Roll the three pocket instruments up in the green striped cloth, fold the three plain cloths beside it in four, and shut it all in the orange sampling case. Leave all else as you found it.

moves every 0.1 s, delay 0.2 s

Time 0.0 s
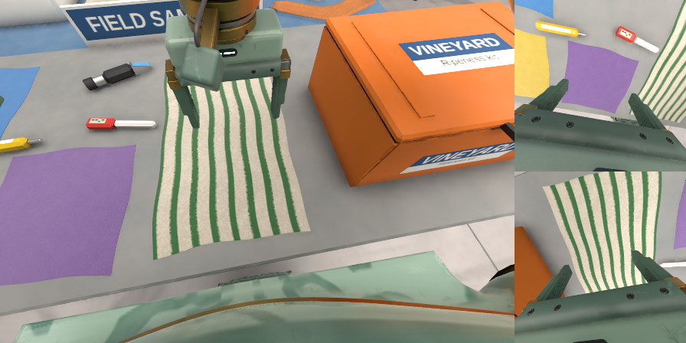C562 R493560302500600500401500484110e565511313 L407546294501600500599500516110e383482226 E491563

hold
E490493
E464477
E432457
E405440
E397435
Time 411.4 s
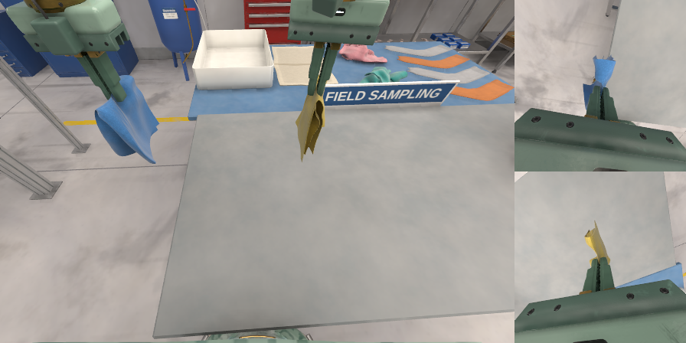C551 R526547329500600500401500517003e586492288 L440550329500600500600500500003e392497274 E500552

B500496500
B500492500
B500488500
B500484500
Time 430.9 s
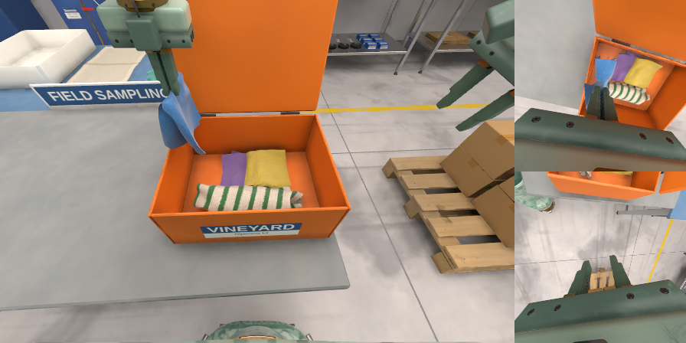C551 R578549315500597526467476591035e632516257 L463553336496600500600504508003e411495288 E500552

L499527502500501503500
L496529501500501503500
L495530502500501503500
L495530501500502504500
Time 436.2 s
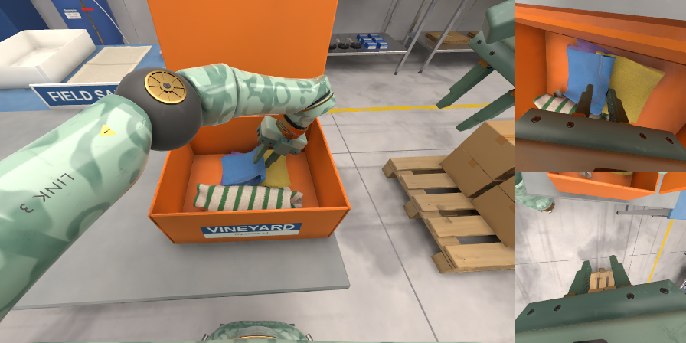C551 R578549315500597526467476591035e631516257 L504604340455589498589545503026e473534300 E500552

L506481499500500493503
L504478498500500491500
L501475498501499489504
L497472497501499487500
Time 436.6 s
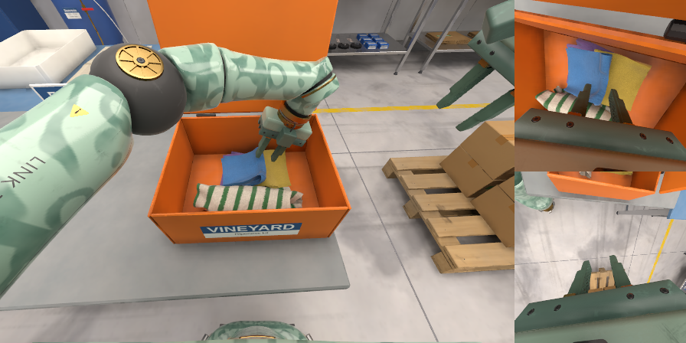C551 R578549315500597526467476591035e631516257 L507597339464593499593536503033e467528301 E500552

L494470496501499486503
L492470495501498486500
L490471495500497487500
L484473494500495491500
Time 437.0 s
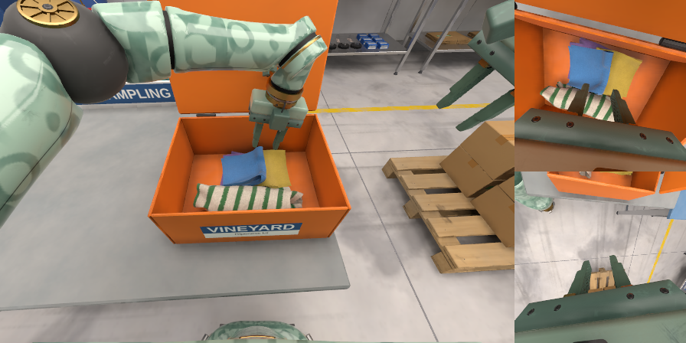C551 R578549315500597526467476591035e632516257 L505585338483599501598517505040e451520304 E500552

L477475493500492495505
L470476492500491496500
L465478491500491497500
L461479490500491497500e455494491
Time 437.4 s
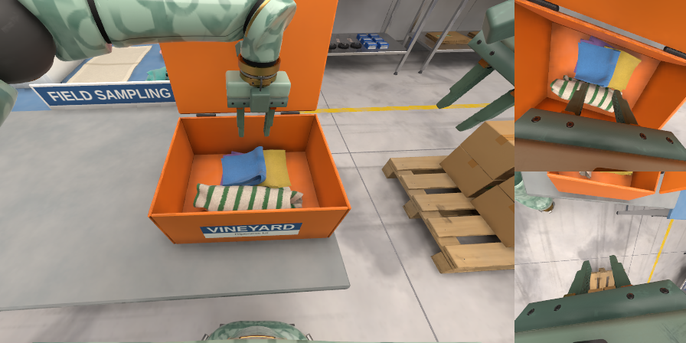C551 R578549315500597526467476591035e632516257 L496574335494600500599506515045e434514303 E500552

L458481490500491497505
L458483490500491497500
L459486490500491498500
L460488489499491499500
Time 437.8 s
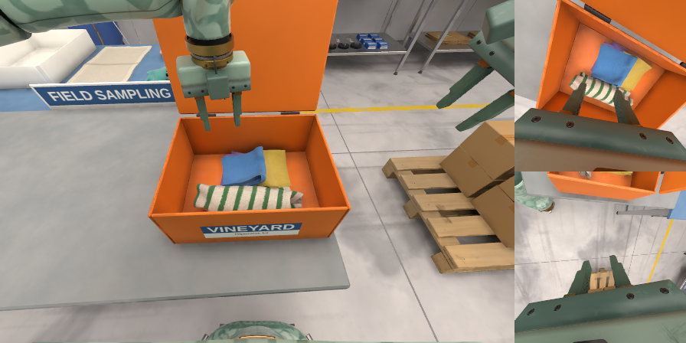C551 R578549315500597526467476591035e632516257 L479566331499600501596501528050e415512298 E500552

L460490489499490499503
L459492488499489500500
L457493488500489501500
L457493487500489501500
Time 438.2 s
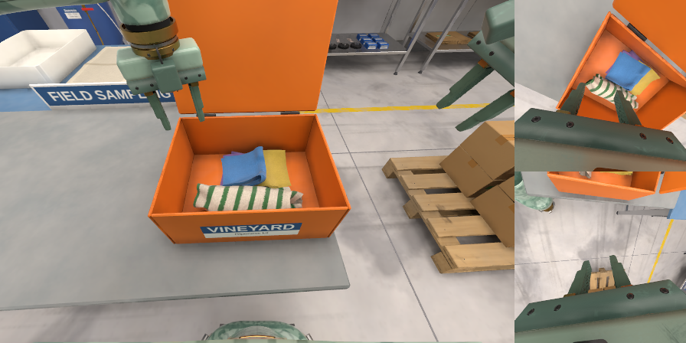C551 R578549315500597526467476591035e632516257 L462562327501600500591499542053e399511289 E500552

L457493487499489500503
L457494487499489500500
L459495487499489501500
L462495487500490501500
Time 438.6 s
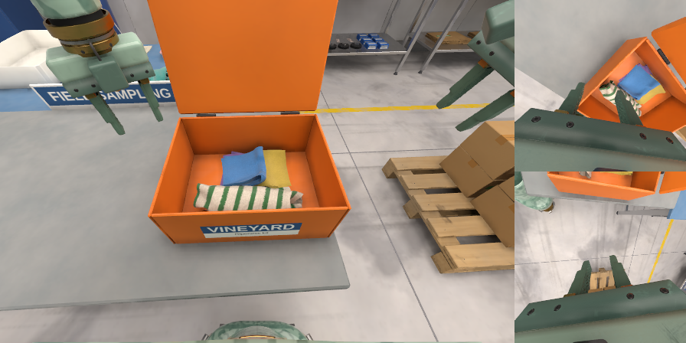C551 R578549315500597526467476591035e632516257 L444559322501600500583499556056e386512278 E500552

L465496488500491501504
L468496490499492501500
L473497492499493501500
L484498496
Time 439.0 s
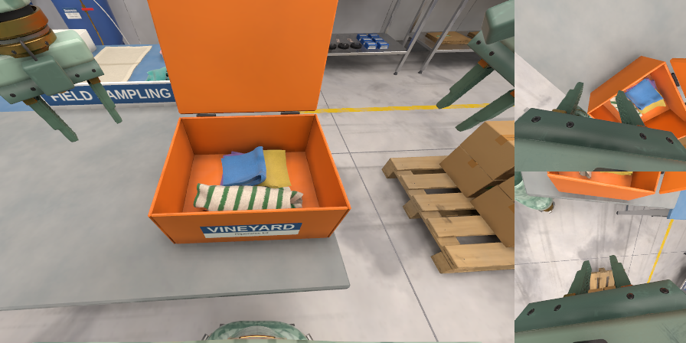C551 R578549315500597526467476591035e632516257 L429557317500600500574499567060e377514267 E500552

L495499498500499500500
hold
hold
L510500503500497500500
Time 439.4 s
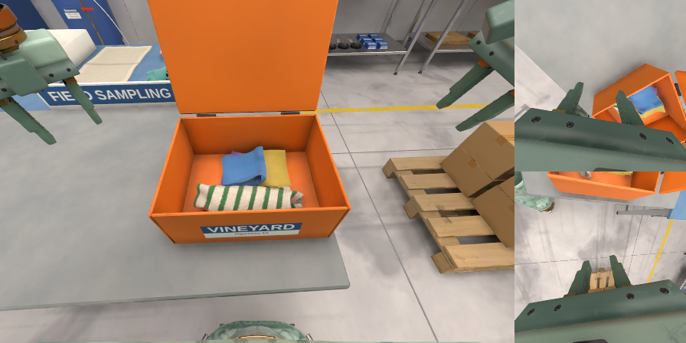C551 R578549315500597526467476591035e632516257 L425556315500600500572500569060e375515264 E500552

L521501506500493500503
L530502508500491500500
L533502509500491500500
L536502510500490500500
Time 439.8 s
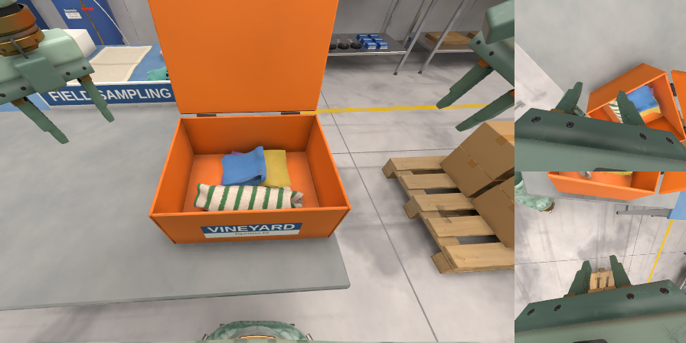C551 R578549315500597526467476591035e632516257 L432557318500600500566500575063e379514270 E500552

L538502510500489500503
L540502511500488499500
L541503511500488499500
L542504511500488499500
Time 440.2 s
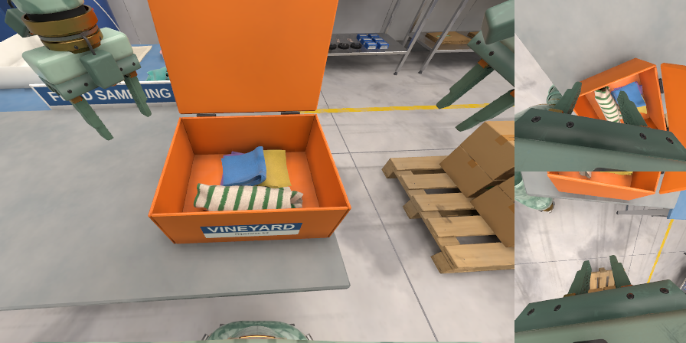C551 R578549315500597526467476591035e632516257 L448558322499600500553501585066e389512281 E500552

L541504511501488499503
L540504511501488499500
L537504510500488500500
L535505510500489500500
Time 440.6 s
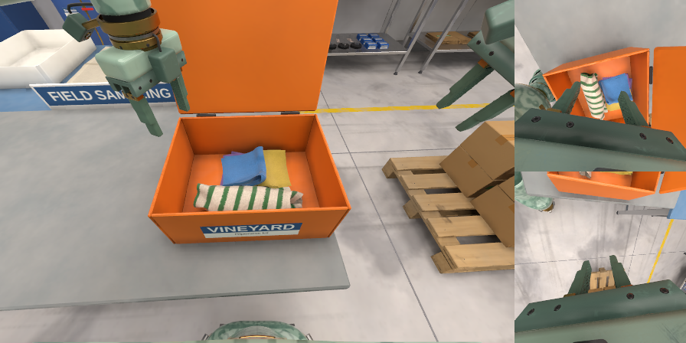C551 R578549315500597526467476591035e632516257 L466560327500600500537500593069e403512292 E500552

L534506509501490500500
L534508509501489499500
L534511509500489499500
L534514510500489499500
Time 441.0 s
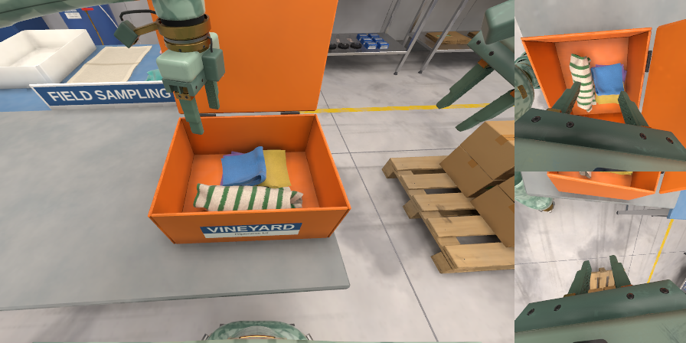C551 R578549315500597526467476591035e632516257 L481563331500600500521500598069e416513299 E500552

L534517510500489500500
L532518509501489500500
L528519507501490500503
L521519506501493499500
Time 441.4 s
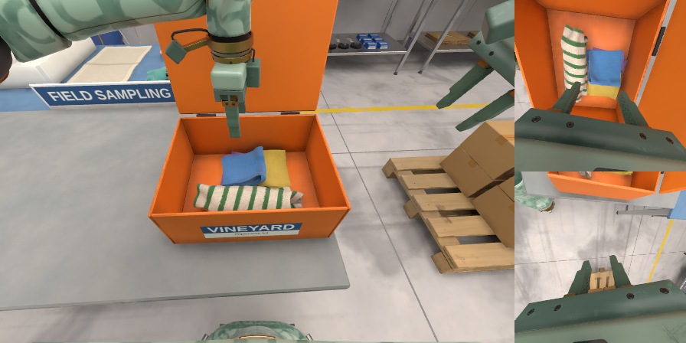C551 R578549315500597526467476591035e632516257 L495570335499600499505501600069e430518303 E500552

L515519504500495499500
L509519502
L505519501
L502521501501500500500
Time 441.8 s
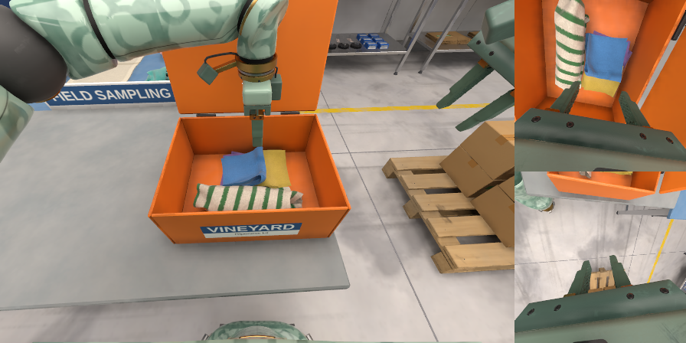C551 R578549315500597526467476591035e632516257 L502578337500600499497501600072e437523305 E500552

L501522500
L501522499
L501520500
L501518500
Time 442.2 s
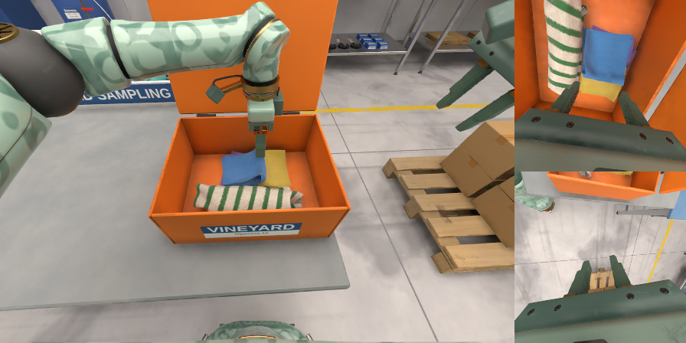C551 R578549315500597526467476591035e632516257 L503586337500600500497500600072e438527306 E500552

L500515500
L500509499
hold
hold
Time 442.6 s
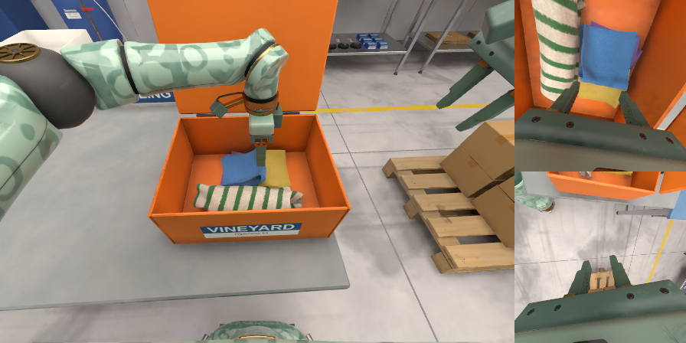C551 R578549315500597526467476591035e632516257 L503594338500600500497500600072e438533306 E500552

L500499500
L500500500
L500503500501500500500
L500506501503500500497
L500508502504500500500
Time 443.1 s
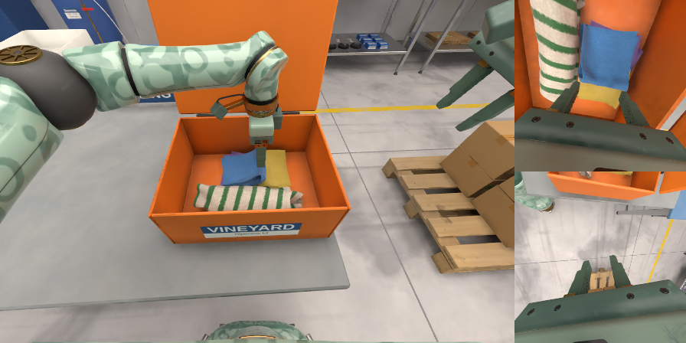C551 R578549315500597526467476591035e632516257 L503595338500600501497499600072e438533306 E500552

L500510502505500500500
L500511502505500500500
L499510502505500500500
L499509502504500500500
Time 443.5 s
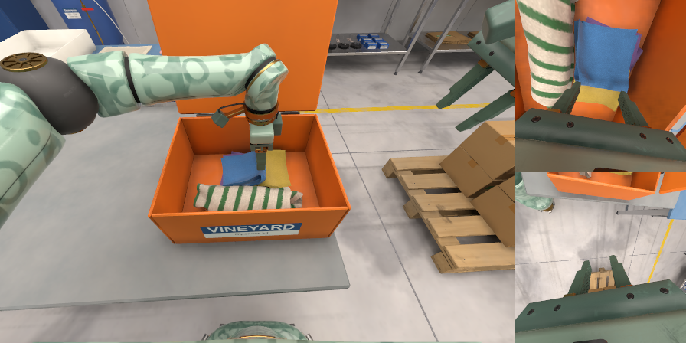C551 R578549315500597526467476591035e632516257 L503599339500600507497493600069e437535306 E500552

L500508501503500500500
hold
L500501500501500499500
hold
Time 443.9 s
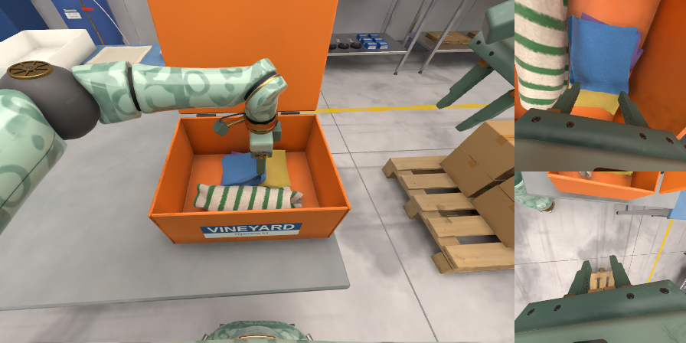C551 R578549315500597526467476591035e632516257 L503602339500599512497488599069e437537306 E500552

hold
hold
L500502499
L500504499
L500506499
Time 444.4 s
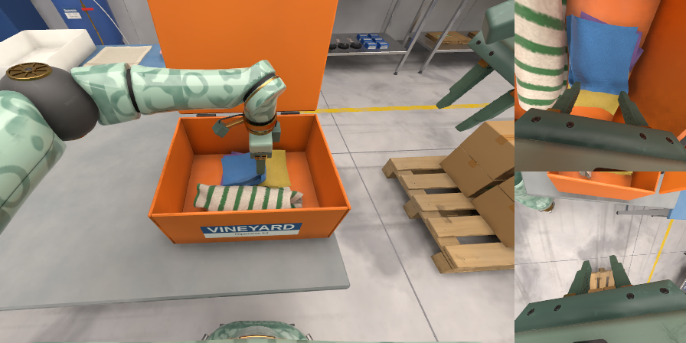C551 R578549315500597526467476591035e632516257 L503602339501599512497488599069e436537306 E500552

L500506500
L500505500
L500505500
L500505500
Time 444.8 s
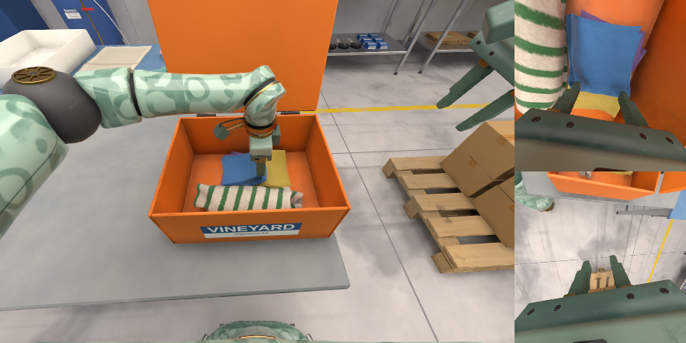C551 R578549315500597526467476591035e632516257 L503605339501599512497488599069e436539306 E500552

L500505500
L499505499
L499506499500500501497e501507500
L499506500500500501508
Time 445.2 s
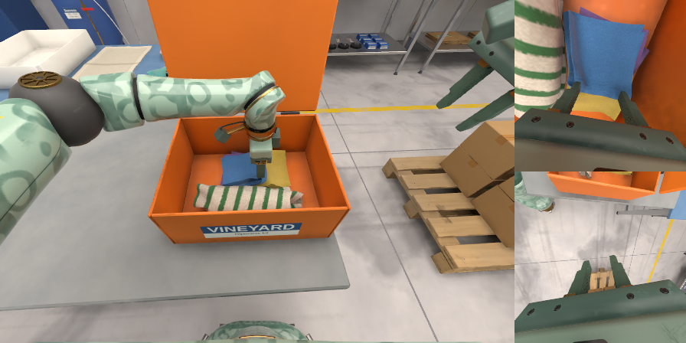C551 R578549315500597526467476591035e632516257 L503607339501599512497488599069e436540306 E500552

L500506500
L500505500
L500505499
L500505499
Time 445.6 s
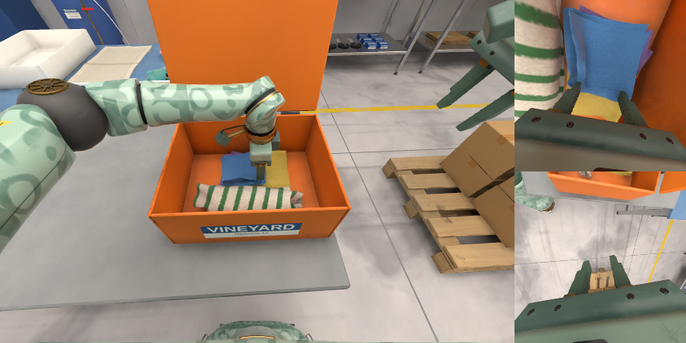C551 R578549315500597526467476591035e632516257 L503610339500599512497488599067e437543306 E500552

L500506500
L500506500
L500506499
L500499500
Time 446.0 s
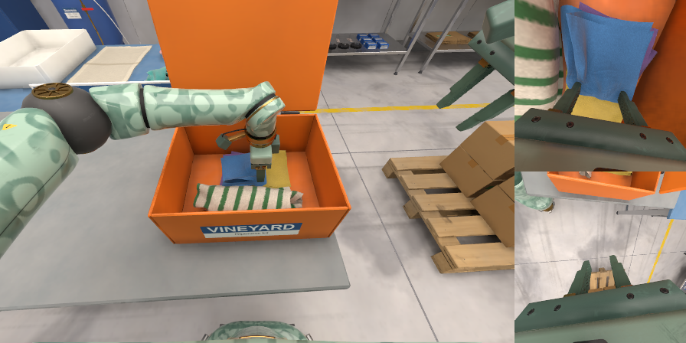C551 R578549315500597526467476591035e632516257 L503612339500599512497488599067e437544306 E500552

hold
hold
hold
hold
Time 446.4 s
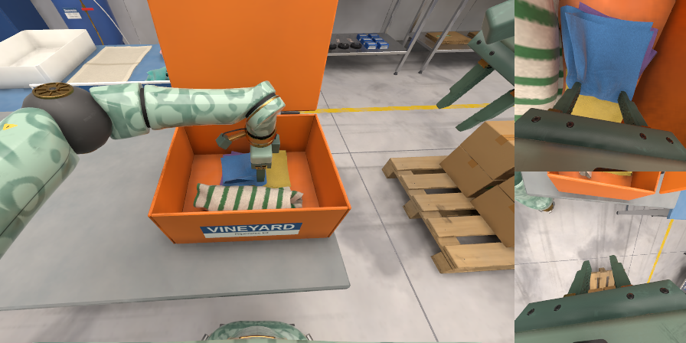C551 R578549315500597526467476591035e632516257 L503611339500599511497489599067e437543306 E500552

hold
L499495499
L499490499
L500486499501500499500
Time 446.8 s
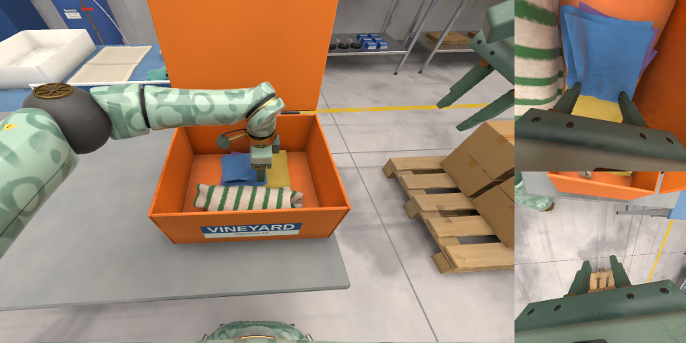C551 R578549315500597526467476591035e632516257 L503611339500599512497488599067e437543306 E500552

L500484499
L499482499
L500481499
L500479499
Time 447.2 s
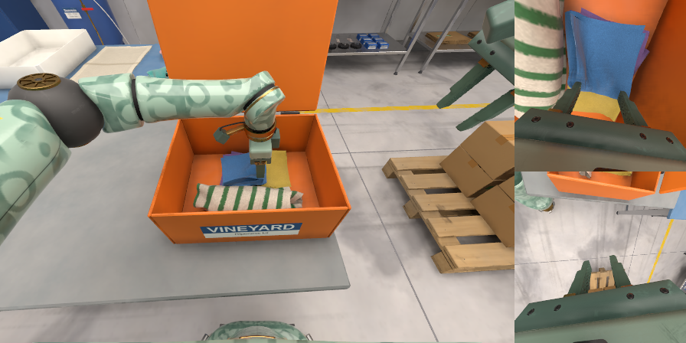C551 R578549315500597526467476591035e632516257 L503604339501599513497487599067e436539306 E500552

L499477499
L499472498498500500500
L498468497496500500503
L498464496494500500500
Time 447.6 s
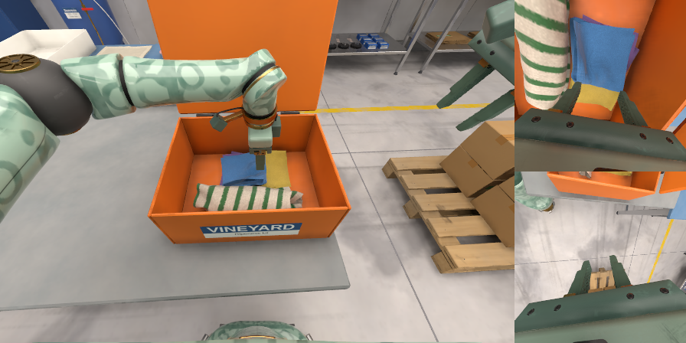C551 R578549315500597526467476591035e632516257 L503595339501599511497489599067e435533306 E500552

L497463496494500500500
L497464496494501500500
L496467496495501500500
L491472495
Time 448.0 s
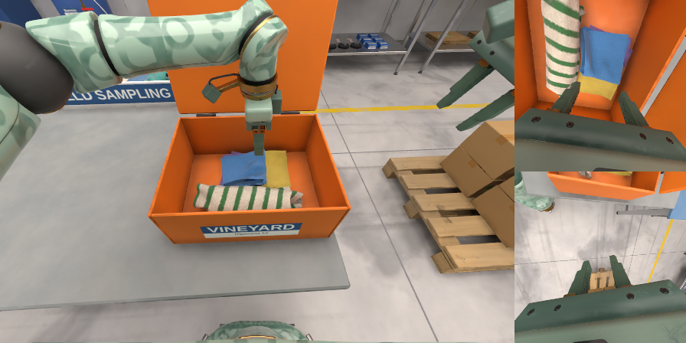C551 R578549315500597526467476591035e632516257 L502580337501600503497497600070e435524305 E500552

L484477493
L473480490
L463482487
L455485484e457493488
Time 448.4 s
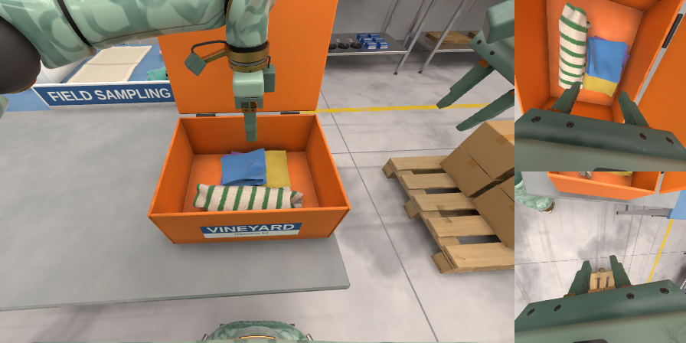C551 R578549315500597526467476591035e632516257 L497570335501600501498499600070e432519304 E500552

L453487483e455496485
L454490484e458497483
L456492486e461498482
L456494486499500501500
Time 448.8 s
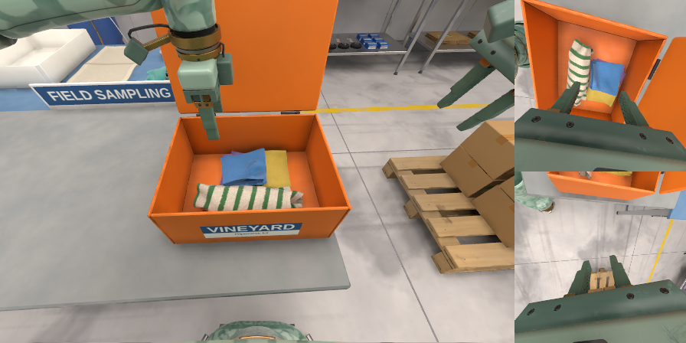C551 R578548315500597526467476591035e632516257 L476563328501600501498499600070e410515297 E500552

L456496487
L455497487
L455497487
L455497487
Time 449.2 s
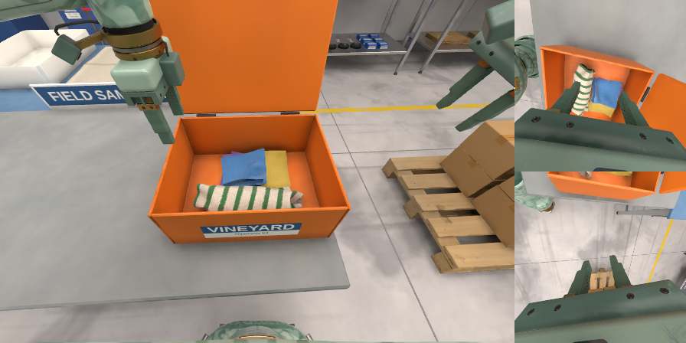C551 R578549315500597526467476591035e632516257 L458562323501600501498499600070e394515287 E500552

L455497487500500501500
L456498488
L458498489
L461498489
